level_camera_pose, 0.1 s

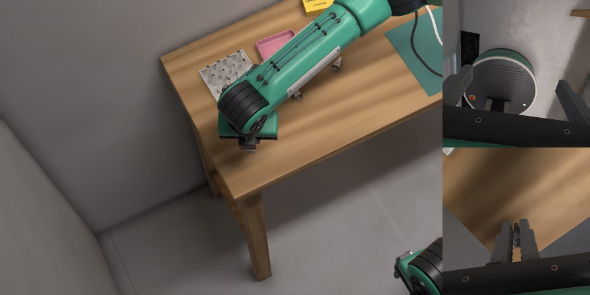R -67 1340 654, 2 98 19, 100 0 -8, 10. L 213 1257 290, 0 100 0, -43 0 90, 110. Camera 2186, -9 90 43, 100 10 0
R483835413502598519600500492010 L553814323500600500457500590110

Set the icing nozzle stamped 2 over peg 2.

R481833417500595532600500501008
